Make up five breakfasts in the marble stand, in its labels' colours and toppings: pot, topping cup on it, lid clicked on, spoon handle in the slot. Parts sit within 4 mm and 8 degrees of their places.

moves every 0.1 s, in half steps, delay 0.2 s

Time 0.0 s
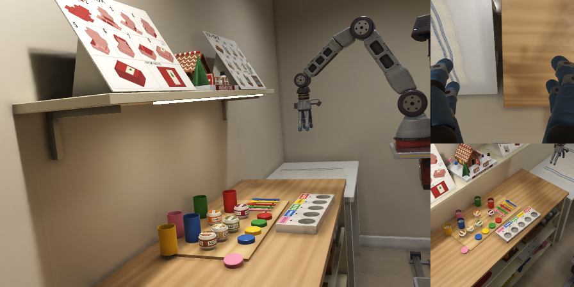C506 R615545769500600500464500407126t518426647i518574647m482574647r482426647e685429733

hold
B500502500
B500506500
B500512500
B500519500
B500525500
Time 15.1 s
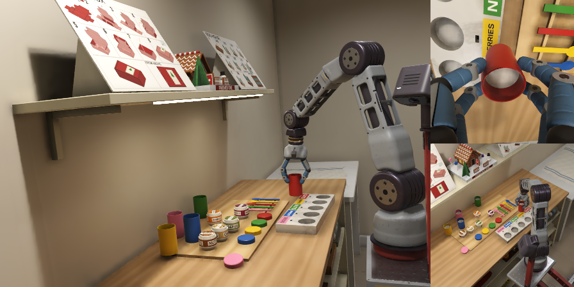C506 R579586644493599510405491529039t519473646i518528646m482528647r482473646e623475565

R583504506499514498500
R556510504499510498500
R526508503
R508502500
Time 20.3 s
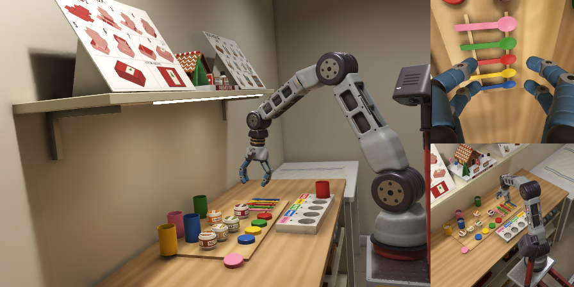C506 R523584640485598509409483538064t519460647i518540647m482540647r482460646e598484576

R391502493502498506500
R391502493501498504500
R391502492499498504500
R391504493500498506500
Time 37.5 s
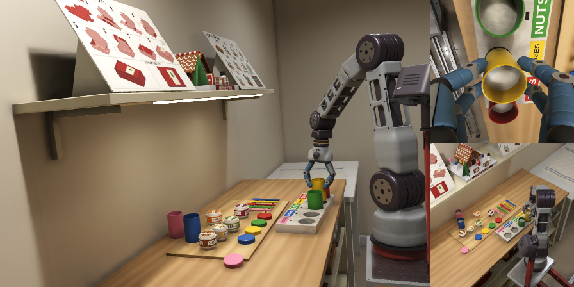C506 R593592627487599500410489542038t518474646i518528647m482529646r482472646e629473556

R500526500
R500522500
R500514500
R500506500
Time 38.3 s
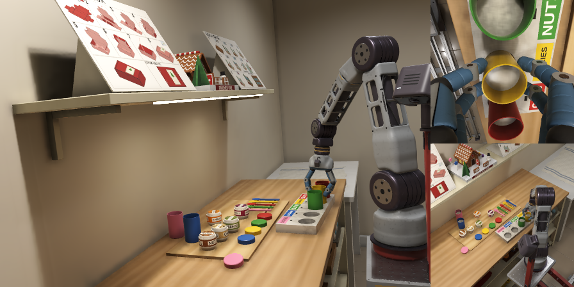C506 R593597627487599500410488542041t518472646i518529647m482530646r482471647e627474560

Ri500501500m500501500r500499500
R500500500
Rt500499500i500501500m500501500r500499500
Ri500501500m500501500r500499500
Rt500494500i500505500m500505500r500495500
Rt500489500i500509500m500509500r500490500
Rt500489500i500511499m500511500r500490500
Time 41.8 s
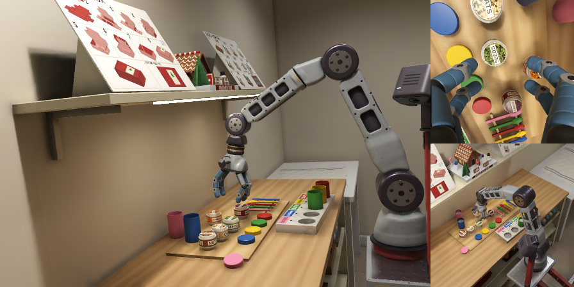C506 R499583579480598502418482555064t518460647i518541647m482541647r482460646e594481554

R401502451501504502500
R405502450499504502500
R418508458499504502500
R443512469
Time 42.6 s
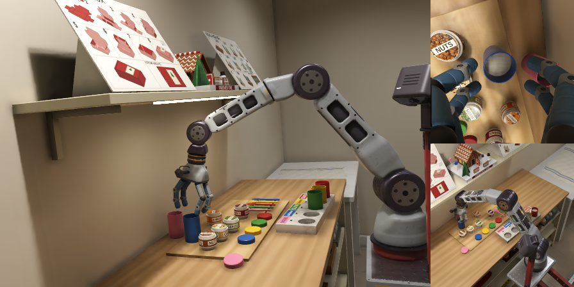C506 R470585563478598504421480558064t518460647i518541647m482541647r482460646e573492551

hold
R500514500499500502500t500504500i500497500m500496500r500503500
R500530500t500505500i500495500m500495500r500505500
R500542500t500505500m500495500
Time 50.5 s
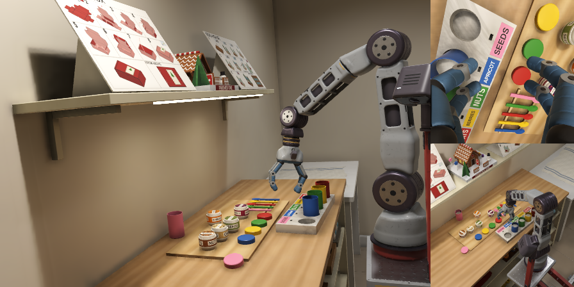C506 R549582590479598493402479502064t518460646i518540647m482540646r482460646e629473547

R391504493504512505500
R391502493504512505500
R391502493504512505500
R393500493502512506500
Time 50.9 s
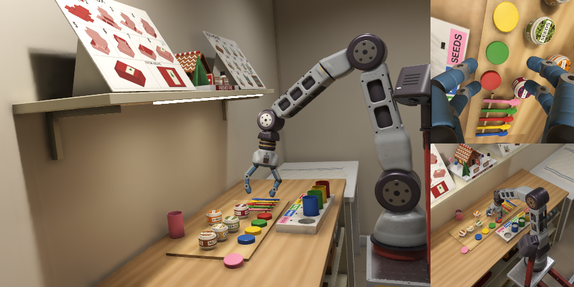C506 R526582588476597498403477510064t518460646i518540647m482540646r482460646e614475553

R393502493504512505500
R391502493504512505500
R391502493504514505500
R393502493504514505500
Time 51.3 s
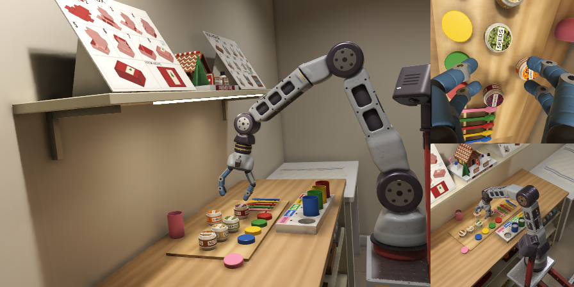C506 R503583587474596502405474518064t518460646i518540647m482540646r482460646e599479556

R393502493504512505500
R391502493504510505500
R391502493504512505500
R393502493504512505500
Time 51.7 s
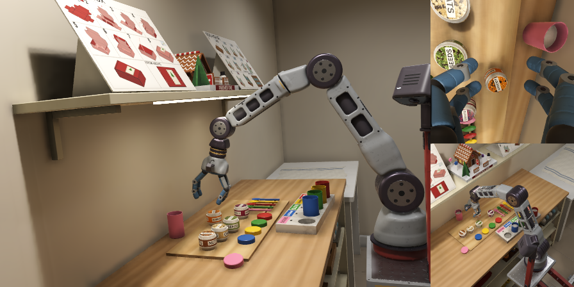C506 R480583585471596507408471526064t518460646i518540647m482540646r482460646e582487558

R396504494504510505500
R412508493504508505500
R438514496503506503500
R466512498
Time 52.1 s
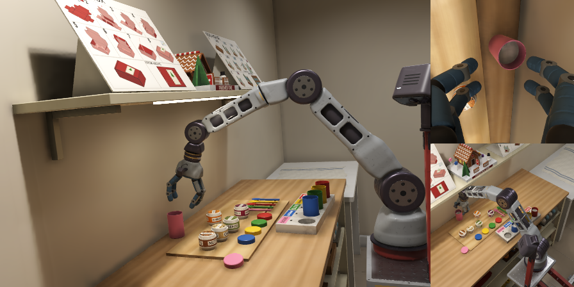C506 R459584584470595512411468532064t518460646i518540647m482540646r482460646e566498558

R488508502501502502500
hold
hold
R500500500
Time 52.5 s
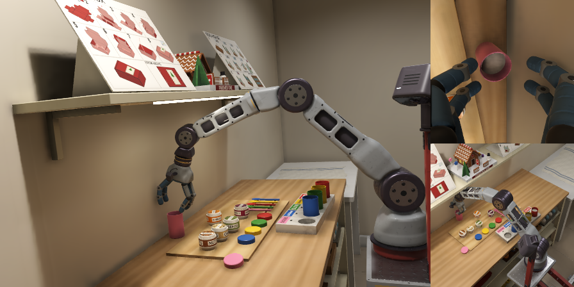C506 R454586583469594513412466534064t518460646i518540647m482540646r482460646e563501558

R500512500t500503500i500497500m500496500r500503500
R499532502t500505500i500495500m500495500r500505500
R499548502
R501550502t500505500i500495500m500495500r500505500
R502544499t500505500i500495500m500495500r500505500
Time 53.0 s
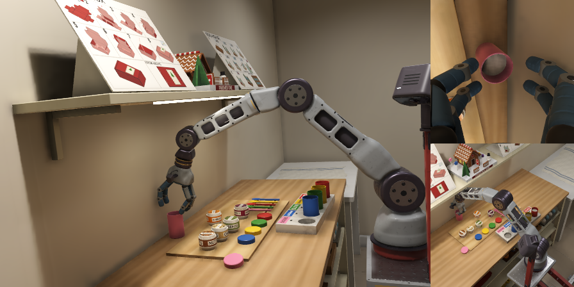C506 R454590584469594513412466534058t518464646i518538647m482537646r482463646e561502558

R500538500t500505500i500495500m500495500r500505500
R500526500t500505500i500495500m500495500r500505500
Rt500505500i500495500m500501500r500505500
Rt500499500i500495500m500501500r500505500
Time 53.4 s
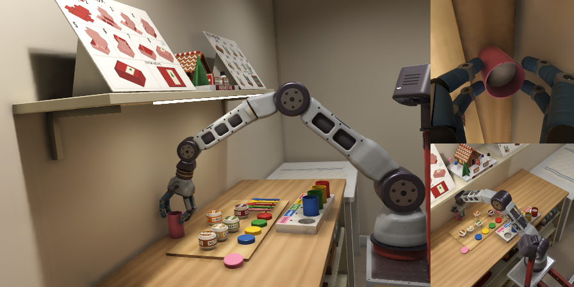C506 R454599584469594513412466534047t518469646i518532647m482533646r482468646e559504559

Rt500502499i500495499m500495499r500503499
Rt500505499i500490498m500488498r500507499
Rt500507498i500489497m500488498r500509498
Rr500510498
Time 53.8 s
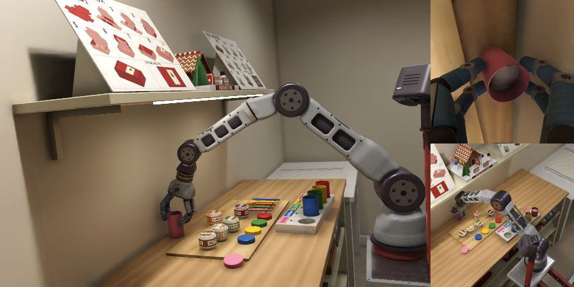C506 R454599584469594513412466534043t518471646i518530647m482532646r482470646e559504559

R502492499i500491498
R508474500500502500500t500506499
R525458499500510500500
R549452496500520500500
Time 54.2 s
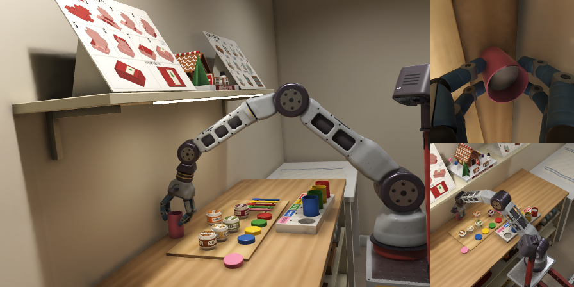C506 R454598584469594513412466534041t519472646i518529646m482530646r482471646e560503558

R572454490500528500500
R588456488500534500500
R595460488500538500500
R595464488500540500500
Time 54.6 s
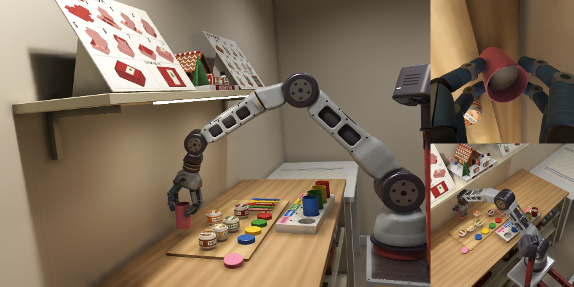C506 R469588582472594519420466550040t519472646i518529646m482530646r482471646e572493555

R593468488500540500500
R593474488499540498500
R593482490499540498500
R591490489499540498500
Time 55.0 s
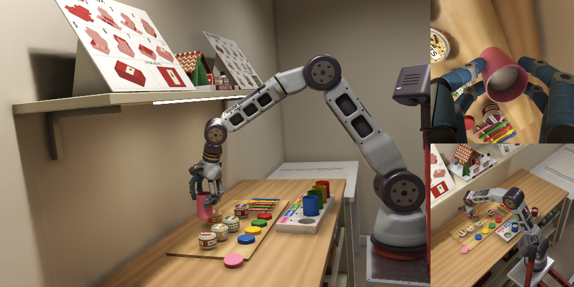C506 R486582581476594525436466569040t519472646i518529646m482530646r482471646e588483551

R589496490499538498500
R589500490499538498500
R589500490500540500500
R589502490500540500500
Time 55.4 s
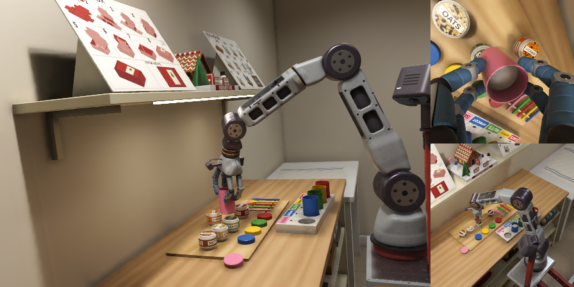C506 R506580579485594530457466584040t519472646i518529646m482530646r482471646e600478548

R589506490499540498500
R589508490499540498500
R591510489499540498500
R591510491500540500500
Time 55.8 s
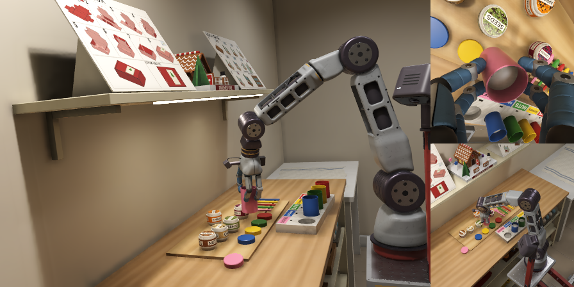C506 R525581577494594533484467593040t519472646i518529646m482530646r482471646e612475546

R593510490499538498500
R593510490499538498500
R595512490499540498500
R597512489500540500500
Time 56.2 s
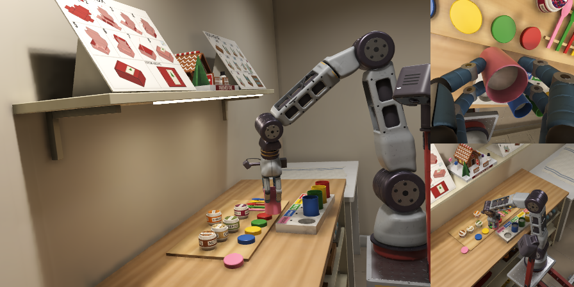C506 R547584575505594533514467593040t519472646i518529646m482530646r482471646e623473545

R585514491500534500500
R565518493499526498500
R539516497499516498500
R518506499
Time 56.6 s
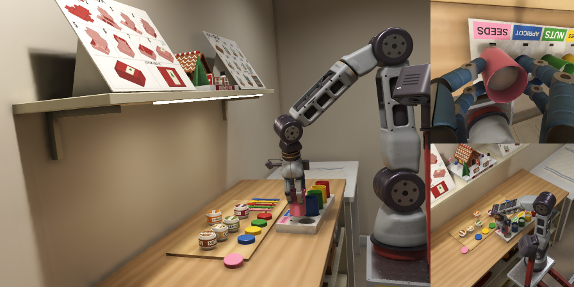C506 R564587573512594531535467588040t519472646i518529646m482530646r482471646e633472544

hold
hold
hold
hold
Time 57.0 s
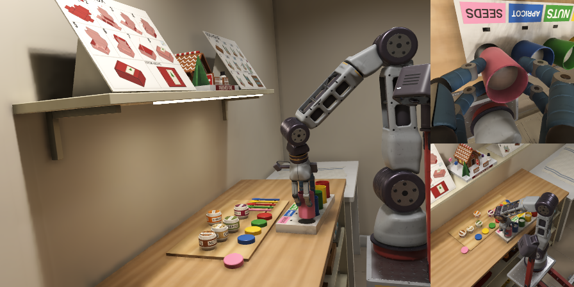C506 R568588573514594530539467586040t519472646i518529646m482530646r482471646e634472543

R498510499498500501500
R495520497494500502500
R495526497
R499524498
R500526500
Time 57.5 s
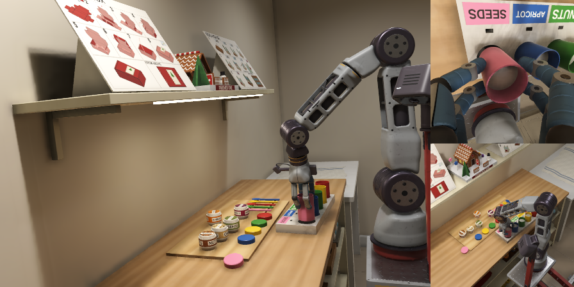C506 R567592572513595528539469587040t519472646i518529646m482530646r482471646e631472544

R500526500
R498522501i500493499r500511497
R500514500
hold
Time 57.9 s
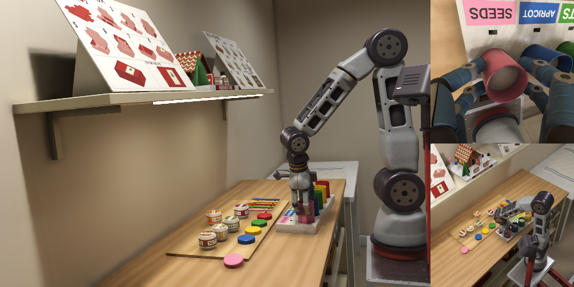C506 R567597572513595528539469587040t519472646i518529646m482530646r482471646e627473545

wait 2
Rt500503499i500496499m500496499r500505499
Rt500499500i500499500m500499500r500500501
Ri500501500m500501500r500499500
R500500500t500499500
Rt500499500i500501500m500501500r500499499
Ri500501500m500501500
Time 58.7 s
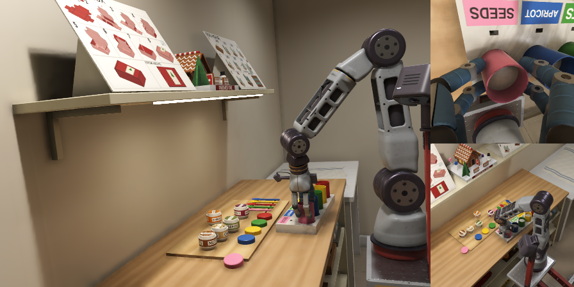C506 R567597572513595528539470587043t519471646i518531646m482532646r482470647e627473545

Rt500494500i500505500m500505500r500495500
Rt500490500i500510500m500510500r500491500
Ri500510500m500510500
Ri500506500m500505500
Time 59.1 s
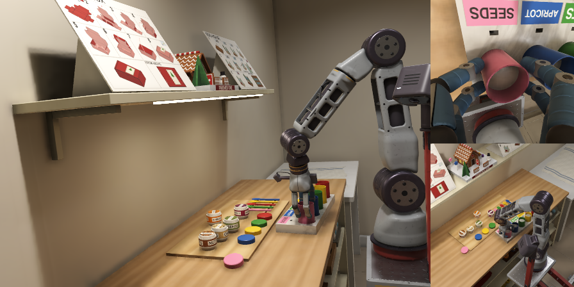C506 R567598572513595528539470587053t519466646i518535646m482536646r482466646e626473545

R500498500t500499500i500501500m500499500r500498500
R500484500t500498500i500501500m500499500r500498500
R500466500
R496448499
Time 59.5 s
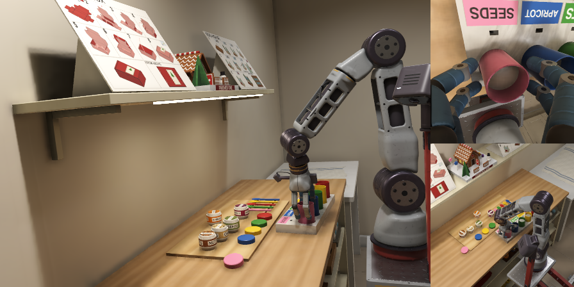C506 R567596572513595528539469587063t519461646i518540647m482540646r482461646e628473544

R491440497500496500500
R479452492498492501500
R463474488496488499500
R435494480493478498500
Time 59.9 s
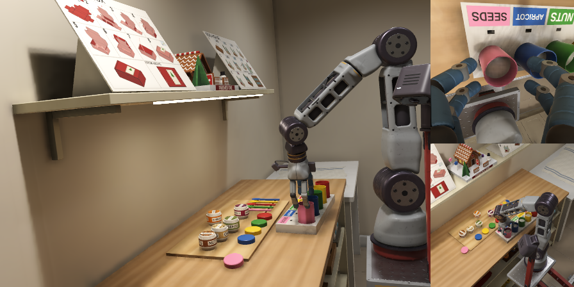C506 R564585571512596527535470589066t519459646i518541646m482540646r482460646e635472543

R412504471489468499500
R402510465489464499500
R402512467487462500500
R402512467487462500500
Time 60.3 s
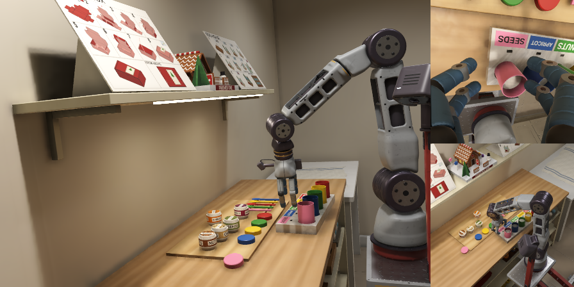C506 R548585566508597523517476595066t519459646i518541646m482540646r482460646e622473544

R403510469487462500500
R403510469488462502500
R405510468488462502500
R405510468488462502500
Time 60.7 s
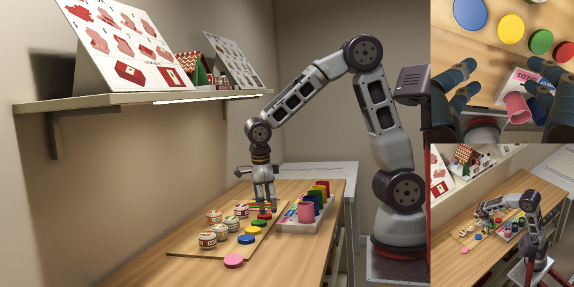C506 R527588559503599516490484598066t519459646i518541646m482540646r482460646e606476545

R405510468487462500500
R403510469487464500500
R400512468487464500500
R400512468488462502500
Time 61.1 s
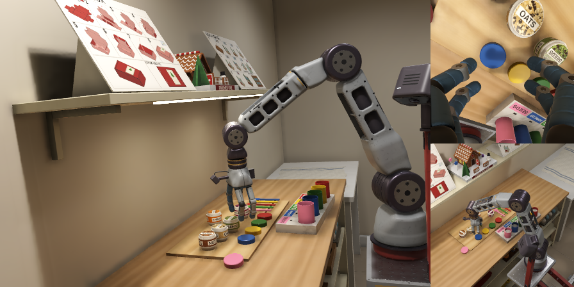C506 R507590551501600508463493593066t519459646i518541646m482540646r482460646e590482545

R402512467490464501500
R419514475492470500500
R442518480494480500500
R470510490496490501500
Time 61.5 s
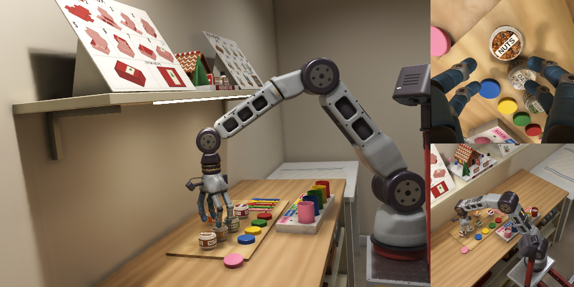C506 R486593544500600500439500580066t519459646i518541646m482540646r482460646e573491544

hold
hold
hold
R500518500t500502500i500498500m500498500r500502500
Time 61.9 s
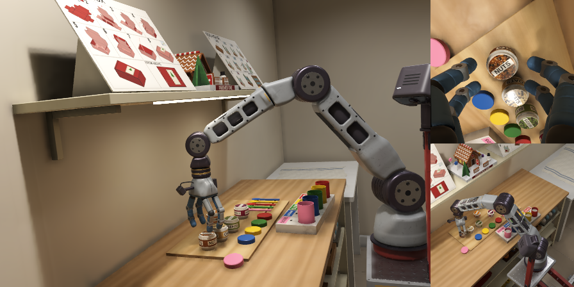C506 R483594543500600499437500578066t519459646i518541646m482540646r482460646e570493544

R500536500t500505500i500495500m500495500r500505500
R500546500
R500540500t500505500i500495500m500495500r500505500
R500534500t500505500i500495500m500495500r500505500
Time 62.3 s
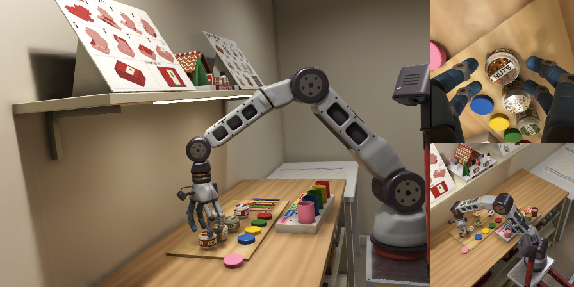C506 R483600543500600499438500578059t519463646i518538647m482537646r482463646e568495544

R500524500i500495500m500495500r500505500
R500512500t500504500i500495500m500495500r500504500
R500504500t500504500i500495500m500495500r500504500
Rt500504500i500495500m500495500r500504500
